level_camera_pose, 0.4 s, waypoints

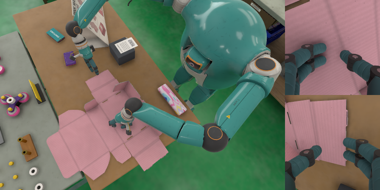R -216 818 511, 27 89 -36, -51 45 73, 34, tips 0 -26 145, 12 25 146, -12 25 146. L -73 855 220, -31 95 -7, -93 -31 -19, 21, tips 0 21 145, 12 -18 146, -12 -17 146. Base. Camera 1678, 5 91 41, 100 -5 0
R446704378527589464449545573034t500500500i500500500m500500500 L482714305469595493407469481021t500500500i500500500m500500500 B500500500

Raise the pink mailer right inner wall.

R446706377527589464449545573034 L482718305470595493407469481038i500484505m500482505
